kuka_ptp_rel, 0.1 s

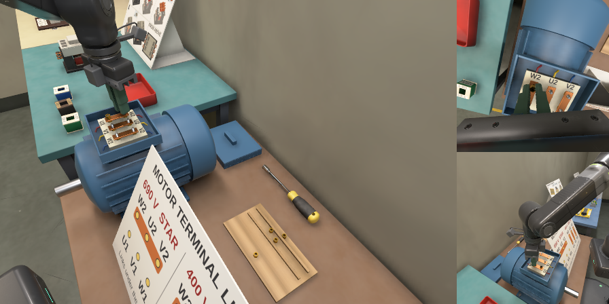R joints -40 35 87 0 58 -148, 477 262 262, 0 0 -100, 14 -99 0, 9. Torso joints 496. Base. Camera 270 -278 629, 52 49 -70, 69 -72 1

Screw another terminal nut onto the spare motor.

PTP_REL {A1 -0.03, A2 0.00, A3 0.01, A4 -0.03, A5 -0.02, A6 12.20}
GRIP(0.0)
